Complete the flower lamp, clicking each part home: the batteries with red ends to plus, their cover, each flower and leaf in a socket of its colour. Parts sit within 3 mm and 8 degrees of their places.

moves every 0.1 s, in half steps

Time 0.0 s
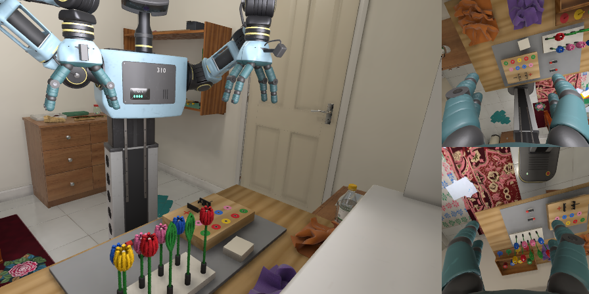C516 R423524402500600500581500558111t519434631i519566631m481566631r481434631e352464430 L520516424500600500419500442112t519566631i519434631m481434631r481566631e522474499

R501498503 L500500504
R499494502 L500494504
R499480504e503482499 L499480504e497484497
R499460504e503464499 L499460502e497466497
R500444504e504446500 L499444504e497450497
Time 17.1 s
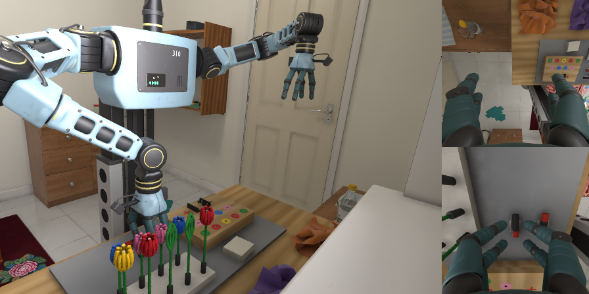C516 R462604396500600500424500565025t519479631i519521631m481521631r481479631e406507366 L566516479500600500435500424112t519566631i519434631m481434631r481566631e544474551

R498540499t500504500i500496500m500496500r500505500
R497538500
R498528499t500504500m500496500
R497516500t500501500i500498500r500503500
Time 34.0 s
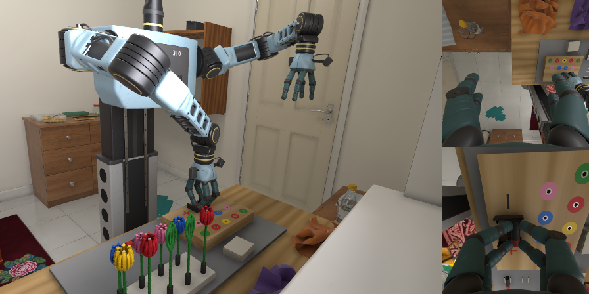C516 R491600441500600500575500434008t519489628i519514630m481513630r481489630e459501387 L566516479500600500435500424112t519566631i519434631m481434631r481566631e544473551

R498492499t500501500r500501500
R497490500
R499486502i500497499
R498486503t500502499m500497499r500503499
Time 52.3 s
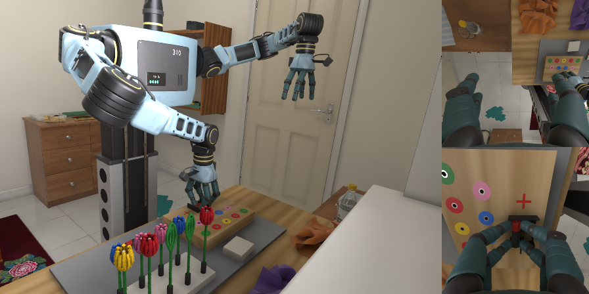C516 R492600441503600503422500563010t518488632i519514631m481514631r481487631e448517382 L566516479500600500435500424112t519566631i519434631m481434631r481566631e544473551

Rt500496500i500504500m500504500r500496500
Rt500496499i500505500m500504500r500496500
hold
Ri500504500m500503500
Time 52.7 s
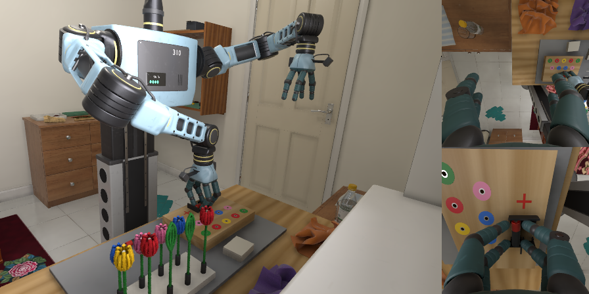C516 R492601441503600503422500563019t518483631i519519631m481517631r481483631e448517382 L566516479500600500435500424112t519566631i519434631m481434631r481566631e544473551

hold
R497496500497500500500i500502500m500502500
R497488500494500505500m500502500
R499484502493500507500t500504500i500497500m500496500r500504500
R497482500m500496500
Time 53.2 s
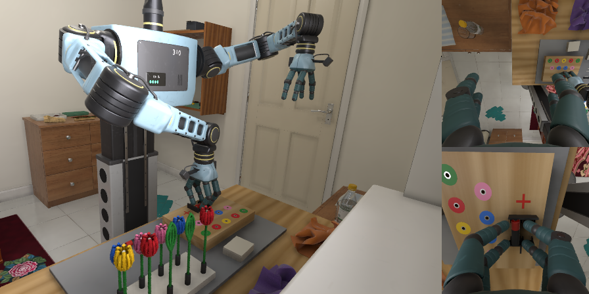C516 R492599442501600501422500563019t518484631i519520631m481518631r481483631e450516383 L566516479500600500435500424112t519566631i519434631m481434631r481566631e544473551

R497484500i500496500
Ri500496500m500497500
Ri500496500
Rt500501500i500498500r500503499
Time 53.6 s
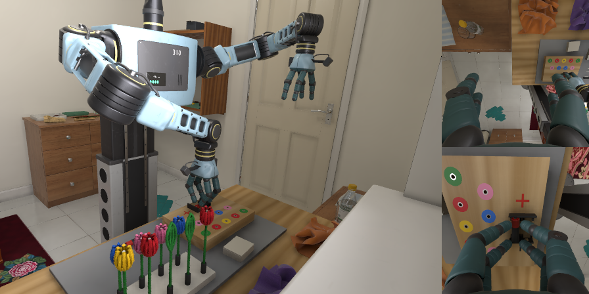C516 R492597442500600500422500563011t518487631i519515631m481514631r481486631e450515383 L566516479500600500435500424112t519566631i519434631m481434631r481566631e544473551

Rt500510496i500487494m500486494r500516493
Rt500504500i500496500m500496500r500505500
Rt500503501i500498501m500498501r500502501
Rt500500502i500501503m500500502r500499502
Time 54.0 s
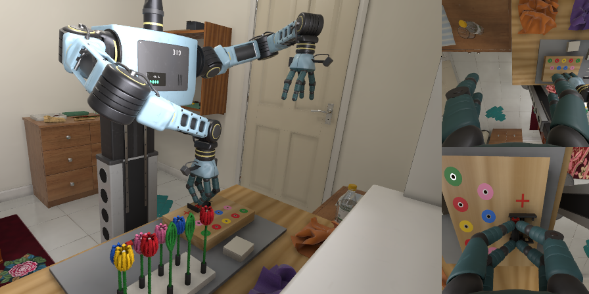C516 R492597442500600500422500563001t518492630i519509630m481509630r481493630e450515383 L566516479500600500435500424112t519566631i519434631m481434631r481566631e544473551

Rt500503501i500499502m500498501r500502501
Ri500497501m500496501r500503501
Rt500503500i500495500m500496500
Rt500508496i500487494m500488494r500512494
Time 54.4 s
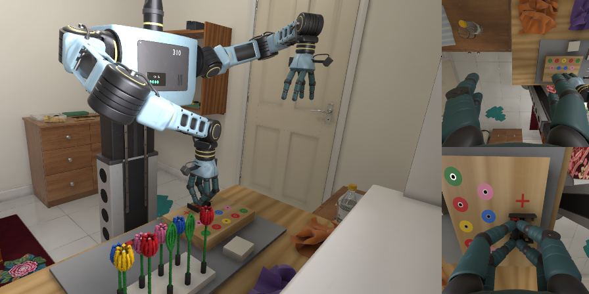C516 R492597442500600500422500563000t518495632i519508632m481507632r481494632e450515383 L566516479500600500435500424112t519566631i519434631m481434631r481566631e544473551

Rt500521487i500469480m500470480r500530479
Rt500517491i500476486m500476486r500524485
Rt500509496i500486493m500487493r500514493
Rt500502499i500496498m500497498r500503498
R498502499t500501499i500497498m500497498r500503498
R498510499m500497498r500503498
R497522500
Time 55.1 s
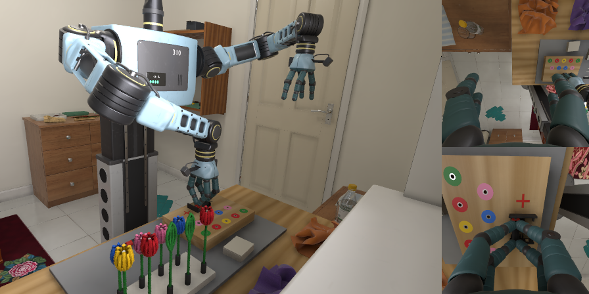C516 R492598442500600500422500563000t518495630i519508631m481507631r481494631e450516383 L566516479500600500435500424112t519566631i519434631m481434631r481566631e544473551

R497530500
R497532500t500511494i500483491m500483491r500516491
R497530500i500482491r500517491
Rt500513494i500481490m500481490r500519490
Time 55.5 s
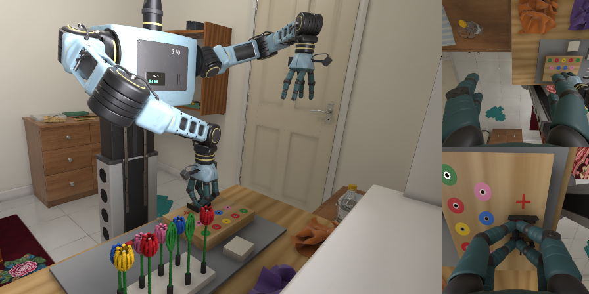C516 R492600442500600500422500563000t518495630i519507630m481507630r481494630e450517384 L565516479500600500435500424112t519566631i519434631m481434631r481566631e544473551

R498522499500500500500t500514494i500480490m500480490r500520490
Rt500515493i500479489m500479489r500521489
Ri500477488m500478488r500522488
Rt500517492i500475487m500476487r500524487
R498514499t500514493i500478489m500479489r500521489
R498500499t500502497i500492495m500492495r500507495e503496500
R493484495t500488500i500507500m500508500r500490500e499486492
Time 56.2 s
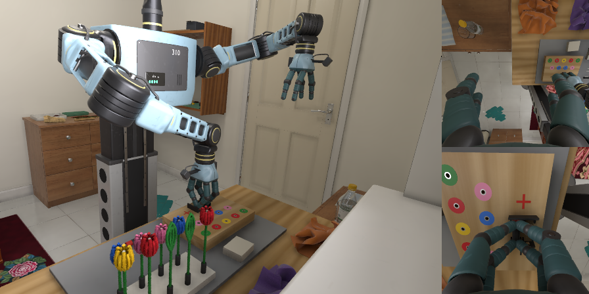C516 R492600442500600500422500563000t518495630i519508630m481507630r481495630e450517384 L566516479500600500435500424112t519566631i519434631m481434631r481566631e544473551

R487464491t500484501i500513501m500514501r500484501e493474483
R468456475
R442468457i500509501
R418486435500502500500
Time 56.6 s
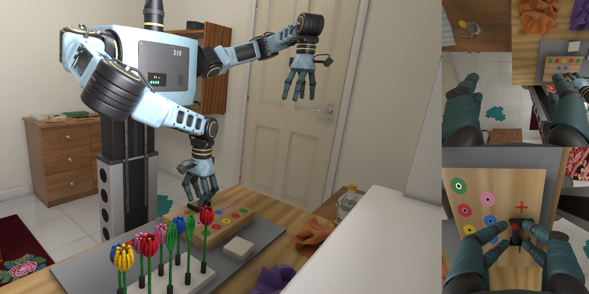C516 R488595438500600500422500563022t518480631i519519631m481519631r481480631e447513379 L566516479500600500435500424112t519566631i519434631m481434631r481566631e544473551

R400502420
R391510411500504500500
R386516408e375476449
R385518410e368472459
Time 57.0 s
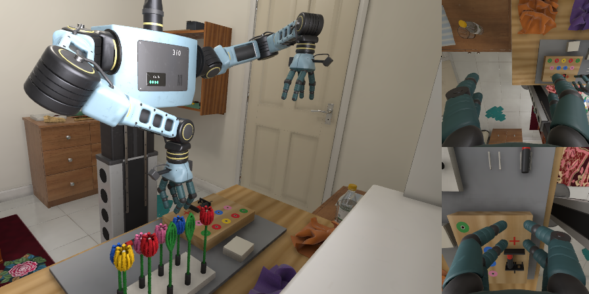C516 R472596424501600500423501564025t518480631i519521631m481521631r481479631e428509369 L566516479500600500435500424112t519566631i519434631m481434631r481566631e544473551

R387520411499502502500e358474469
R397522418e357488485
R410522430499502502500e369498499
R432524447e399508508
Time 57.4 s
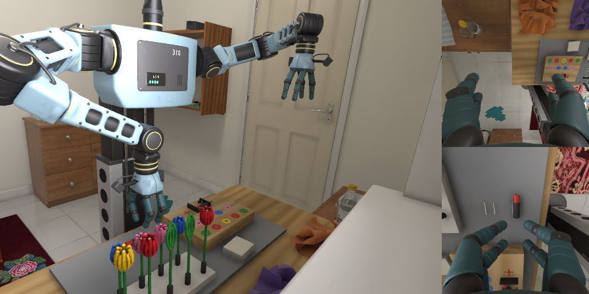C516 R455599410501600500424500565025t518480631i519521631m481521631r481479631e405507366 L566516479500600500435500424112t519566631i519434631m481434631r481566631e544473551

R457528467e440514509
R477526484
hold
hold
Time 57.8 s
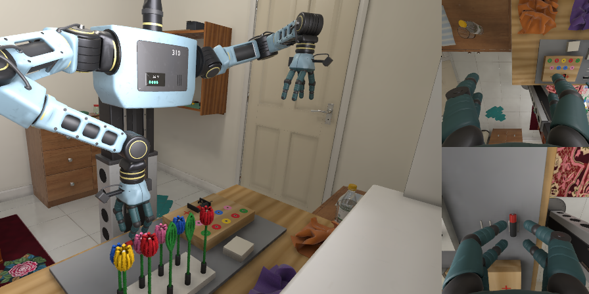C516 R449603406500600500424500565025t518480631i519521631m481521631r481479631e397508367 L566516479500600500435500424112t519566631i519434631m481434631r481566631e544473551

hold
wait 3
R500500500
R502500501
hold
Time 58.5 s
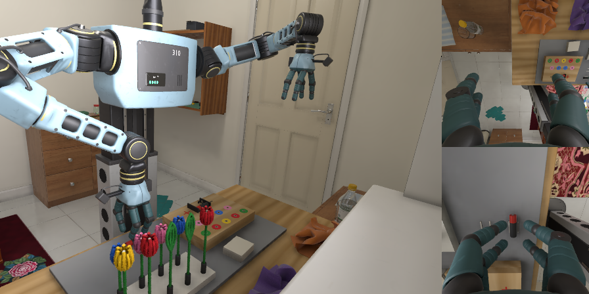C516 R449604406500600500424500565025t518480631i519521631m481521631r481479631e397509367 L566516479500600500435500424112t519566631i519434631m481434631r481566631e544473551

hold
hold
R501508498
R501516496
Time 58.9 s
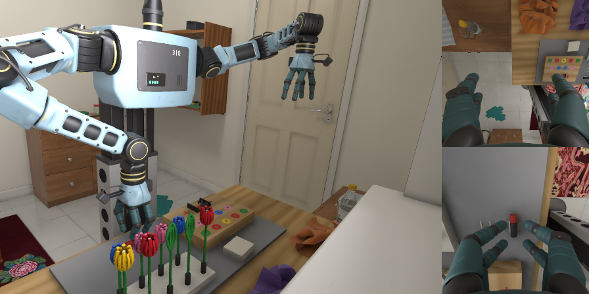C516 R450604406500600499424500565025t518480631i519521631m481521631r481479631e398509367 L566516479500600500435500424112t519566631i519434631m481434631r481566631e544473551

R502530494
R501538496t500504500i500495500m500495500r500505500
R500536497502502501500t500504499i500493498m500493498r500507498
R500528500t500504500i500496500m500496500r500504500
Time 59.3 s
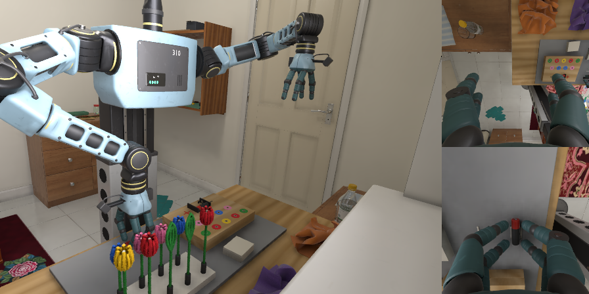C516 R450610405500600500424500565017t518483631i519516631m481516630r481483631e400511367 L566516479500600500435500424112t519566631i519434631m481434631r481566631e544473551

Rt500505498i500492497m500492497r500508497
Rt500499500i500501500m500501500r500499500
Rt500504499i500492498m500493498r500508498
Rt500502501i500503501m500503501r500497501
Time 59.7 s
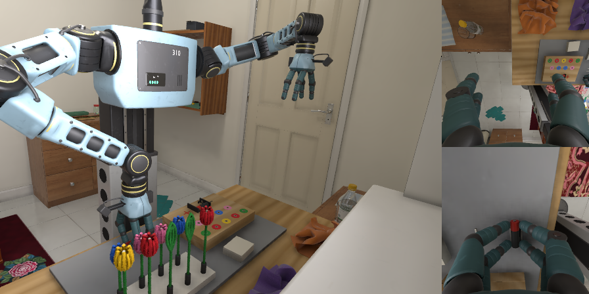C516 R450611405500600500424499565011t518485630i519513630m481513630r481487630e400512367 L566516479500600500435500424112t519566631i519434631m481434631r481566631e544473551

hold
Rt500500499i500497499m500497499r500503499
Rt500506497i500487495m500487495r500513495
Rt500512494i500478490m500479490r500522490
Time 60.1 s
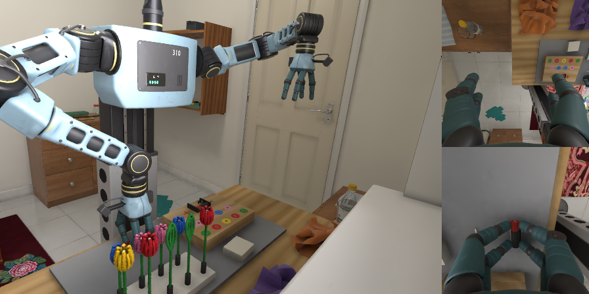C516 R450611405500600500424499565009t518487630i519512630m481512629r481488630e400512367 L566516479500600500435500424112t519566631i519434631m481434631r481566631e544473551

Rt500513494m500480491r500520490
hold
hold
R500488500t500511495
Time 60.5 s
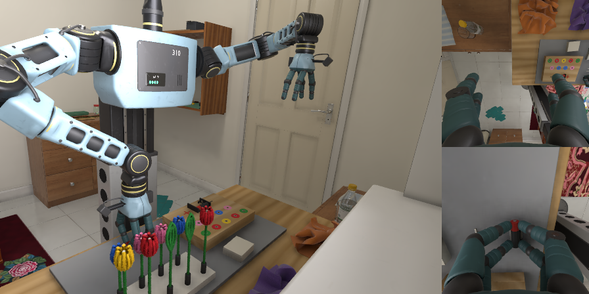C516 R450611405500600500424499565007t518488629i519511629m481512629r481489629e400512367 L566516479500600500435500424112t519566631i519434631m481434631r481566631e544473551

R500472500
R505450506
R513438516
R531442539501500498500
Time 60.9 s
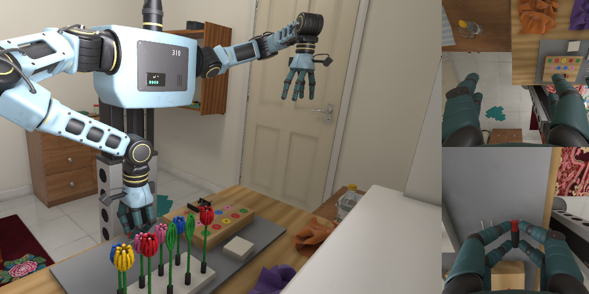C516 R452603406500600500424500566007t518488629i519511629m481512629r481489629e399510367 L566516479500600500435500424112t519566631i519434631m481434631r481566631e544473551

R549454559e562502495
R568468577502498497500e595516501
R582476589505498496500e614524509
R588480598506498495500e618530519
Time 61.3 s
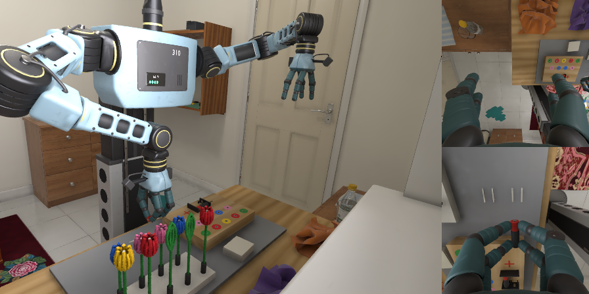C516 R463598419501600502424500565007t518488629i519511629m481512629r481489629e412511367 L566516479500600500435500424112t519566631i519434631m481434631r481566631e544473551

R588482601506500495500e619532529
R587484603506500495500e614532539
R586486600506500495500e609530547
R579490592506500495500e595526549
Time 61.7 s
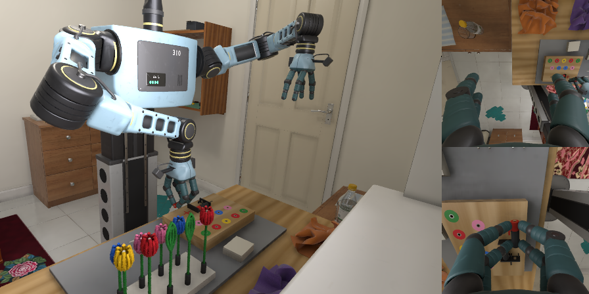C516 R478596435504600505424500565007t518488629i519511629m481512629r481489629e431517372 L566516479500600500435500424112t519566631i519434631m481434631r481566631e544473551

R569492580
R549496559503500495500
R534498539
R517506521
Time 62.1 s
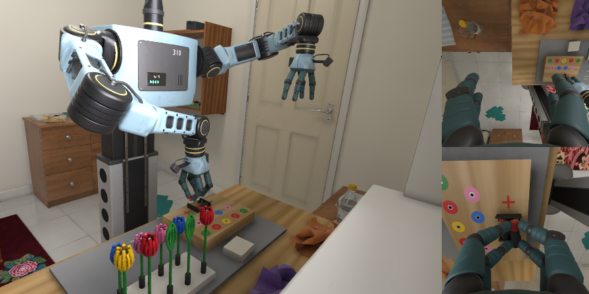C516 R487595445505600506424500565007t518488629i519511629m481512629r481489629e442520379 L566516479500600500435500424112t519566631i519434631m481434631r481566631e544473551

R506514509
R499514502
hold
hold
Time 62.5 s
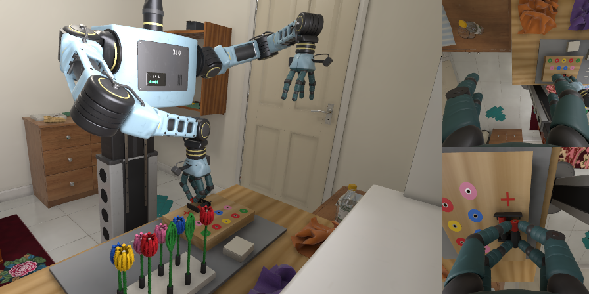C516 R487597445506600507424500565007t518488629i519511629m481512629r481489629e443521381 L566516479500600500435500424112t519566631i519434631m481434631r481566631e544473551

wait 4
R496498499
hold
hold
hold
R500502500
R500504500t500510496m500481490
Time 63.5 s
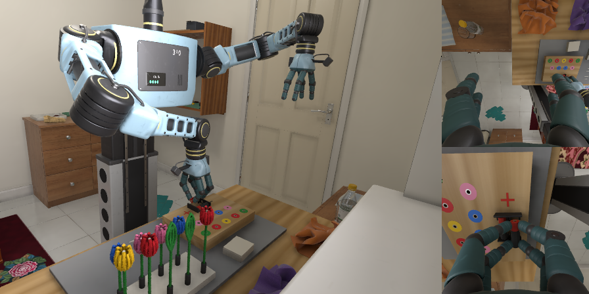C516 R487597445506600507424500565007t518488629i519511629m481512629r481489629e443521381 L566516479500600500435500424112t519566631i519434631m481434631r481566631e544473551

R498510499
R495514497
R496516499494500505500
R499514502488500511500
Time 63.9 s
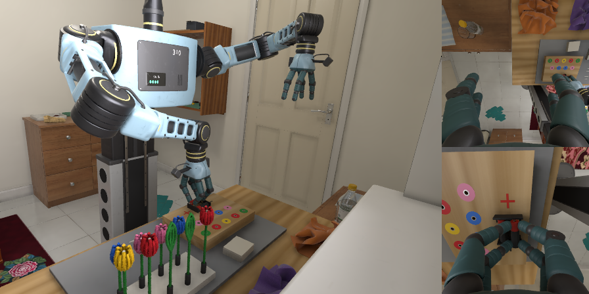C516 R487599445504600505424500565007t518487629i519511629m481512629r481488629e443522381 L566516479500600500435500424112t519566631i519434631m481434631r481566631e544473551

R500510503
R499506502493500507500
hold
hold
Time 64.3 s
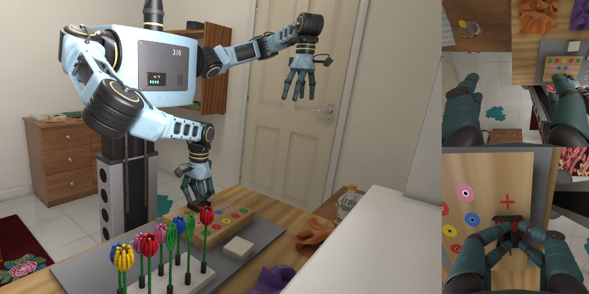C516 R487600445500600501424500565007t518487629i519511629m481512629r481488629e446523384 L566516479500600500435500424112t519566631i519434631m481434631r481566631e544473551

R497498500
hold
Rt500519491i500470482m500470481r500531481
R497496500t500527483i500460468m500460467r500540467
Rt500515493i500477487m500477487r500524487
Rt500499500i500501500m500501500r500499500
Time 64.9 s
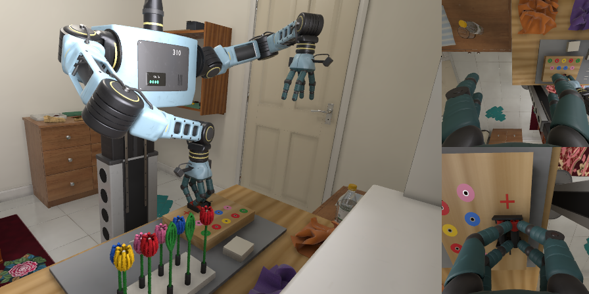C516 R487600446500600501424500565005t518488629i519510629m481511629r481489629e447523384 L566516479500600500435500424112t519566631i519434631m481434631r481566631e544473551

R498498499t500497500i500503500m500503500r500497500
Rt500497500i500503500m500503500r500497500
hold
Ri500503500m500502500r500498500
